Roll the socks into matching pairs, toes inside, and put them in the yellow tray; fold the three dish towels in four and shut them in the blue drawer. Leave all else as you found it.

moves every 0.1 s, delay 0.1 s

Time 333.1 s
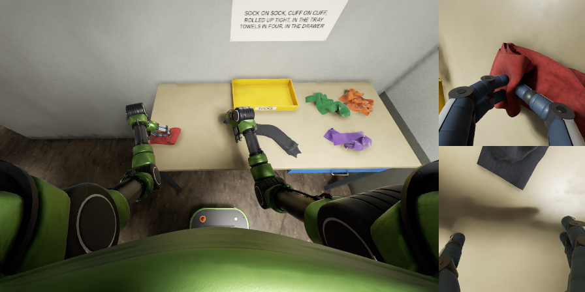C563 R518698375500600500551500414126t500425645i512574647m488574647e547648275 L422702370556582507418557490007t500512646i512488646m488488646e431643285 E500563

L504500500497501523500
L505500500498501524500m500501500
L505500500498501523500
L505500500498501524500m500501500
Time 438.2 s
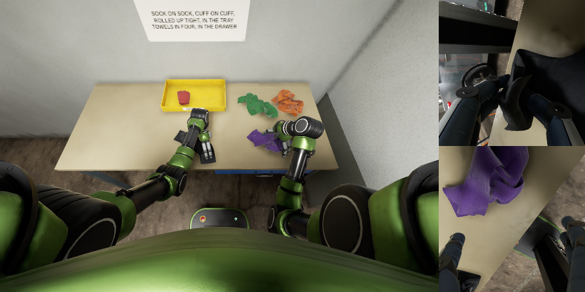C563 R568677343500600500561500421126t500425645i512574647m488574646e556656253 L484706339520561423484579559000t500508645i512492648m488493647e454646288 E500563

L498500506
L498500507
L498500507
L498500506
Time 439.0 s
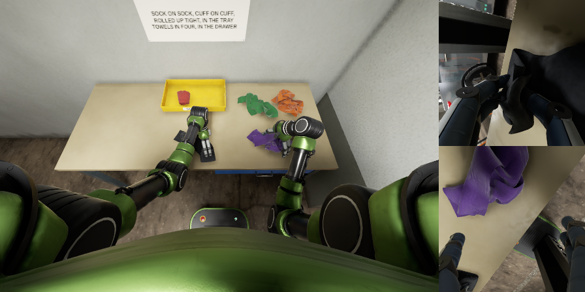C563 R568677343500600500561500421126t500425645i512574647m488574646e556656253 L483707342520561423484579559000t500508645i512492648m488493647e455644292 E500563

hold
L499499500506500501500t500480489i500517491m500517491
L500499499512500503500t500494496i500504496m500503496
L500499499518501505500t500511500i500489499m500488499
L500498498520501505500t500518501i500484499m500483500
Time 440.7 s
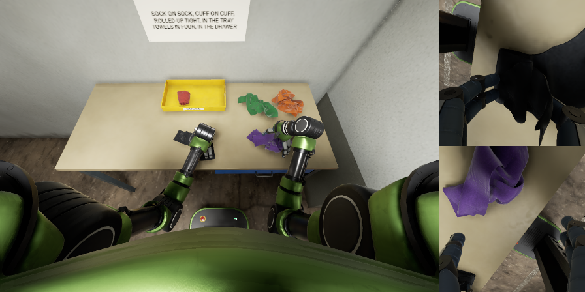C563 R568677343500600500561500421126t500425645i512574647m488574646e556656254 L482707344505597477478523595032t500526645i512476646m488476646e450655261 E500563

L500500501512501502500
L499500501512501503500
L499500501511501503500
L499499501511501502500
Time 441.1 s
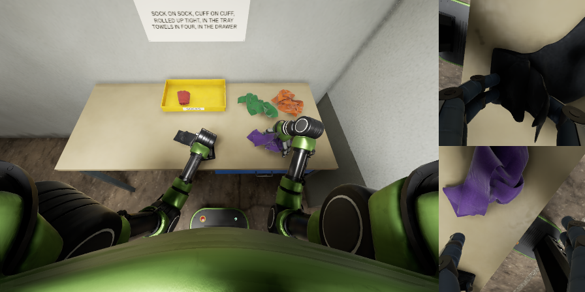C563 R568677343500600500561500421126t500425645i512574647m488574646e556656254 L482707345502599490479510597032t500525645i512476646m488476646e448656256 E500563

hold
L500499500505500501500
L500499500
hold
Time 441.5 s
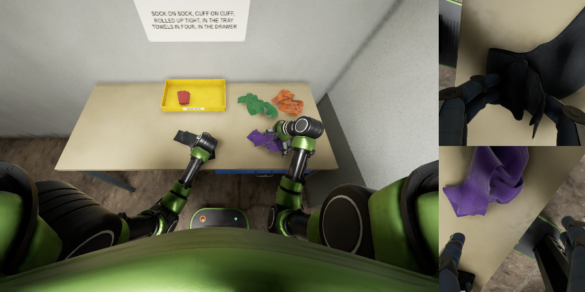C563 R568677343500600500561500421126t500425645i512574647m488574646e556656254 L482707346500600498479502598032t500525645i512476646m488476646e447656253 E500563

hold
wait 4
L499500500501500500500t500506500i500494500m500494500
L499499501502500500500t500514500i500486500m500486500
L499499502503500500500m500486500
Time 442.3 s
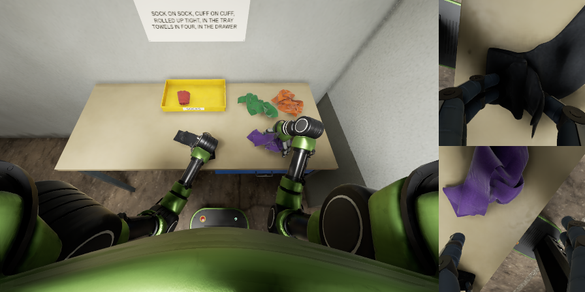C563 R568677343500600500561500421126t500425645i512574647m488574646e556656254 L482707346500600499479501598037t500528645i512473646m488474646e447656253 E500563

L499499503503500500500
L499499503504500501500
L499499503
L499500503504500501500
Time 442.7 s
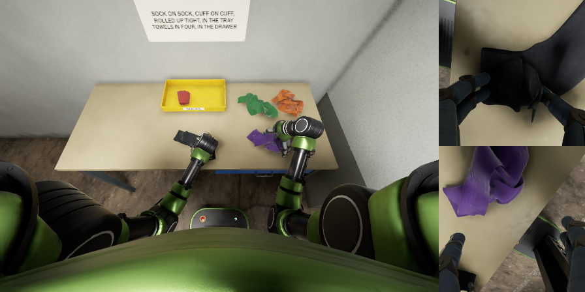C563 R568677343500600500561500421126t500425645i512574647m488574646e556656254 L482707347500600502479498598060t500539645i512462646m488462646e447656252 E500563

L499499503
L499499503504500501500
L499499503
L499499503504500501500
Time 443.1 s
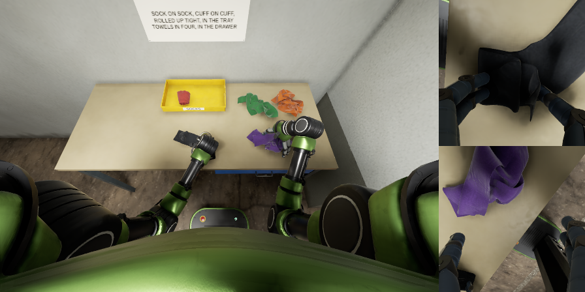C563 R568677343500600500561500421126t500425645i512574647m488574646e556656254 L482707348499600506479494598060t500539645i512462646m488462646e446656252 E500563

L499499502
L499499501503500500500
hold
hold
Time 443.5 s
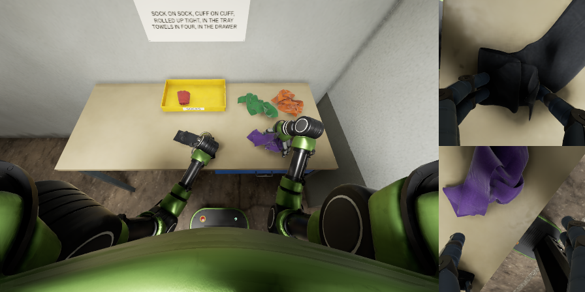C563 R568677343500600500561500421126t500425645i512574647m488574646e556656254 L481707349498600509479491597060t500539645i512462646m488462646e446656251 E500563

hold
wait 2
Lt500499500i500501500m500501500
L500497497t500495500i500505500m500505500
L500495494
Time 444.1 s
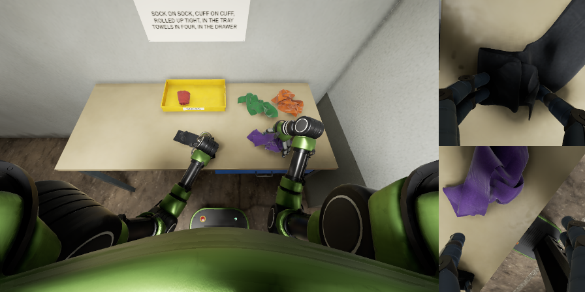C563 R568677343500600500561500421126t500425645i512574647m488574646e556656254 L482707349498600509479491597060t500539645i512462646m488462646e446656251 E500563

L501493492t500495500i500505500m500505500
L501493491t500499500i500501500m500501500
L502494491501500500500t500494499i500505499m500505499
L502496490502500501500t500498500i500503500m500503500
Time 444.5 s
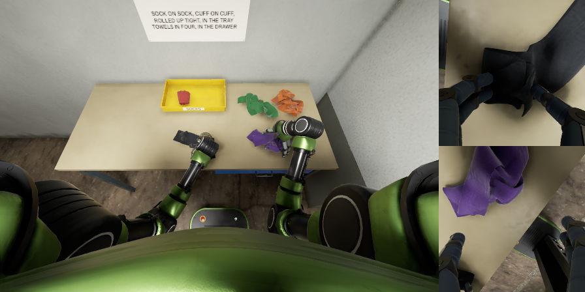C563 R568677343500600500561500421126t500425645i512574647m488574646e556656254 L482705348498600509479491597051t500534645i512466646m488466646e445656249 E500563

L501498490t500493499i500505500m500505500
L501498490502500501500t500501501i500500501m500501501
L501499490502500500500
L502500490502500500500m500499500
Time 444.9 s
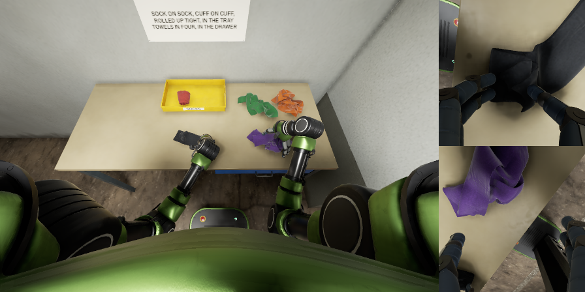C563 R568677343500600500561500421126t500425645i512574647m488574646e556656254 L482704345497599511479489597042t500529645i512470646m488470646e444656247 E500563

L502502490503500500500t500501500
L502504490503500501500
L501506490504500501500
L501507491
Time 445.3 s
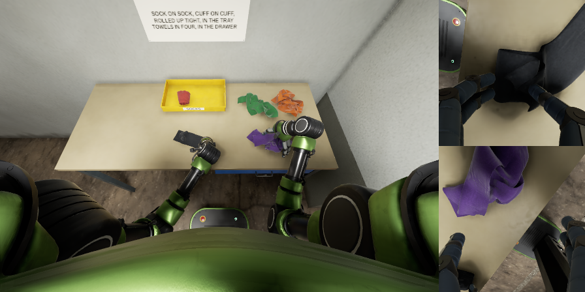C563 R568677343500600500561500421126t500425645i512574647m488574646e556656254 L483705342497599514479486597045t500532646i512469647m488469646e443656244 E500563

L501507493504500500500
L501507495504501501500
L500507496504500501500
L500506497504500501500
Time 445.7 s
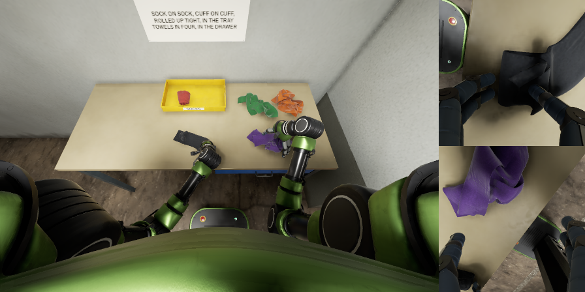C563 R568677343500600500561500421126t500425645i512574647m488574646e556656254 L483707340496598518479482596045t500532645i512469647m488469646e441656242 E500563

hold
L500502498
hold
hold
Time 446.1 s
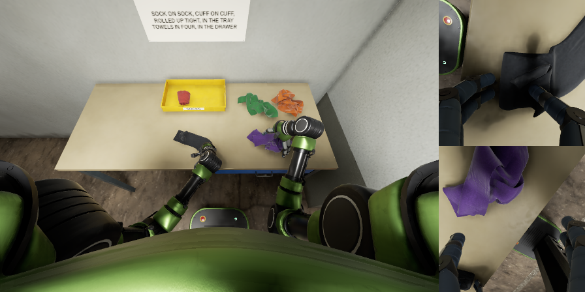C563 R568677343500600500561500421126t500425645i512574647m488574646e556656254 L484708340495598521480479596046t500532645i512469647m488469646e440656241 E500563

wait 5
L499500500502500500500t500495500i500505500m500505500
L499499501504500501500
L499500502505500501500t500495500i500506500
L499499502505500501500t500495500i500506500m500505500
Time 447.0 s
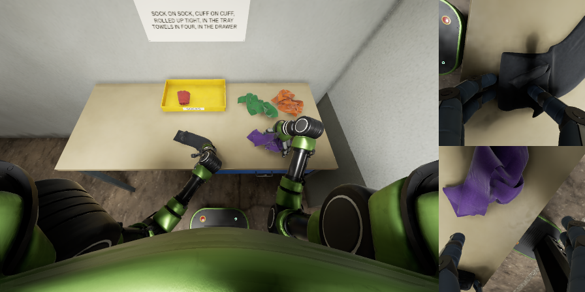C563 R568677343500600500561500421126t500425645i512574647m488574646e556656254 L483709340495597523480476595038t500528645i512473647m488473646e439656240 E500563

L499500502505500501500t500495500i500505500m500504500
L499499502506500501500t500495500i500506500m500504500
L499500502506500501500t500495500i500506500m500504500
L499500502506500501500t500495500i500506500m500504500
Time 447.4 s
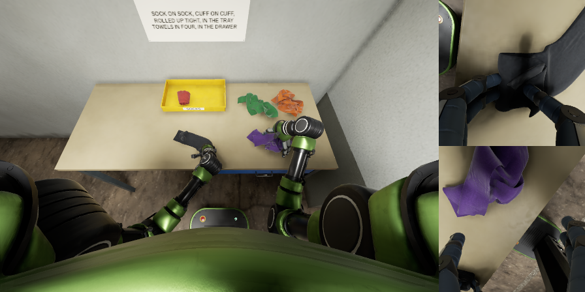C563 R568677343500600500561500421126t500425645i512574647m488574646e556656254 L483709341494596528480472594029t500524645i512478647m488477646e439656240 E500563

L499500502506500501500t500495500i500506500m500504500
L499500503506500501500t500495500i500506500m500504500
L499500503506501501500t500495500i500506500m500505500
L499501503506500501500t500495500i500506500
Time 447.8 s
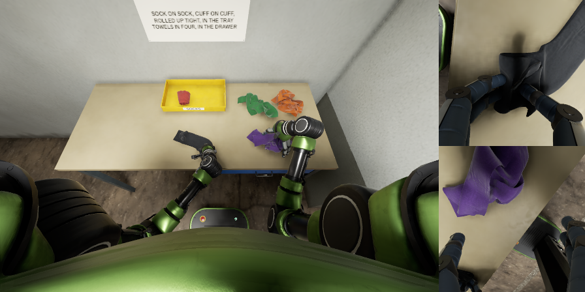C563 R568677343500600500561500421126t500425645i512574647m488574646e556656254 L483709342493594534480466592019t500519646i512485647m488481646e438656239 E500563

L499501503506500501500t500494500i500506499m500505500
L499501502506500501500t500494500i500507499m500505500
L499500502t500494499i500507499m500505500
L499500502t500493499m500506500
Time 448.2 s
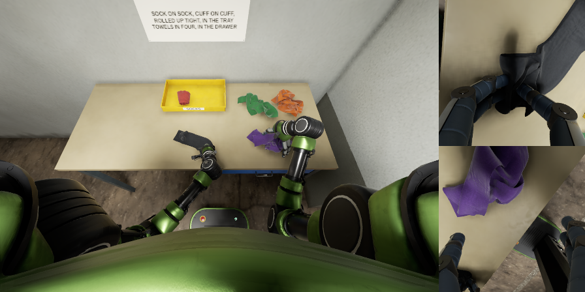C563 R568677344500600500561500421126t500425645i512574647m488574646e556656254 L483709344492591540481459589009t500514646i512490647m488485647e437656238 E500563

L499499502500500500500t500498499i500507499m500506500
L499499502499500500500i500508499m500507499
Li500503499m500508499
Lm500508499
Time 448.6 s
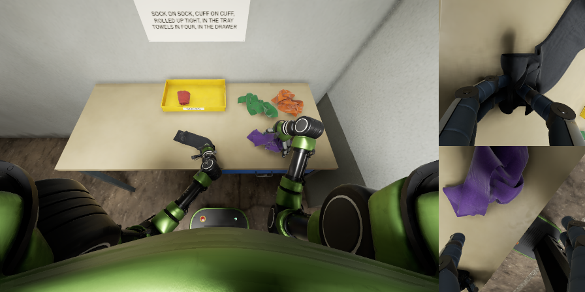C563 R568677344500600500561500421126t500425645i512574647m488574646e556656254 L483709344492591541481458589008t500515647i512492648m488488648e437656239 E500563

Li500501498m500508499
Lm500508499
Lt500494498i500505498m500505498
Lt500487495i500511496m500509495
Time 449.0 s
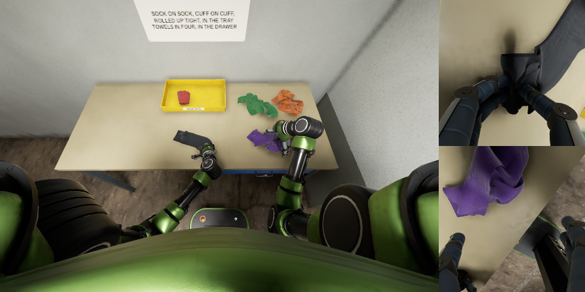C563 R568677343500600500561500421126t500425645i512574647m488574646e556656254 L483709345492591540481459589007t500516647i512491647m488493648e438656239 E500563

Lt500479490i500517493m500515492
Lt500473486i500521490m500520489
Li500520490
hold
Lt500475487
hold
L499498500498499500500
L499495501495498499500
L499491503491497498500
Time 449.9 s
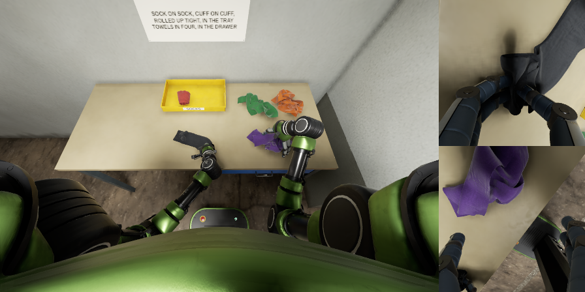C563 R568677343500600500561500421126t500425645i512574647m488574646e556656254 L482709345491591540481459589003t500514646i512493647m488494647e438656239 E500563

L499488505488495497500
L499485507485494496500
L498485507483493495500
L498486508482493494500
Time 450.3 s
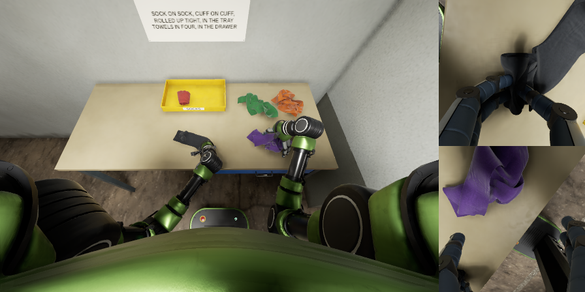C563 R568677344500600500561500421126t500425645i512574647m488574646e556656254 L482706346492595529476470592003t500514646i512493647m488494647e441656242 E500563

L497487508482491493500
L496489508483490493500
L496490508483489493500
L495492508484488492500
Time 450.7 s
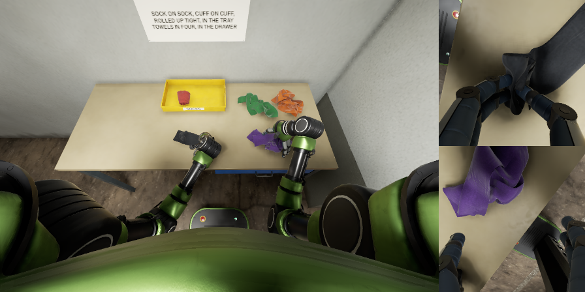C563 R568677343500600500561500421126t500425645i512574647m488574646e556656254 L481702348497599510466489593003t500514645i512493647m488494647e446656251 E500563

L495492508484488492500
L494493508484488492500
L494494508484488492500
L494496509484488492500
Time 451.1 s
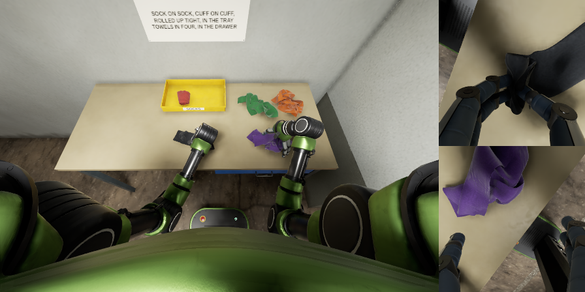C563 R568677343500600500561500421126t500425645i512574647m488574646e556656254 L480700350506600493454509589003t500513645i512493648m488494647e450655260 E500563

L493497509484487492500
L493498509485487491500
L492499508487486490500
L492500508488486489500
